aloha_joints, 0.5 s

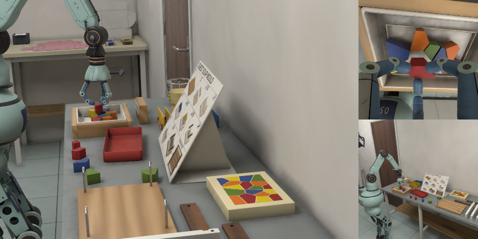R joints 23 26 122 0 28 96, 363 -166 78, -3 -3 -100, -48 -88 4, 29, tips 0 -22 132, 20 11 133, -20 11 133. Torso joints 308. Base. Camera 185 -2310 586, 21 94 -26, 97 -23 -3
[0.396, 0.447, 2.132, 0.001, 0.493, 1.672, 0.20, 0.000, -0.022, 0.132, 0.020, 0.011, 0.133, -0.020, 0.011, 0.133, 0.308, 0.000, 0.000, 0.000]

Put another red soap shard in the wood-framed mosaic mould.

[0.389, 0.491, 2.129, -0.012, 0.449, 1.696, 0.10, 0.000, -0.019, 0.131, 0.015, 0.009, 0.130, -0.013, 0.008, 0.129, 0.308, 0.000, 0.000, 0.000]
